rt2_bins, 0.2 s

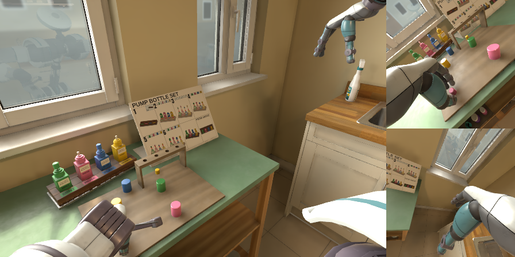R 706 -281 1320, 0 0 -100, 100 0 0, 119, tips 21 -14 152, 30 130 154, 6 130 155. L 477 507 886, 6 2 -100, -97 -22 -7, 28, tips 21 -33 153, 34 -82 155, 9 -82 155. Base. Camera 36 400 1455, 86 -21 -46, -24 -97 -2

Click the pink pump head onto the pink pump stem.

0 128 128 128 128 128 128 0 128 128 128 128 128 128 128 128 128 128 128 123 128 128 128 212 128 125 128 128 132 128 128 131 128 128 128 128
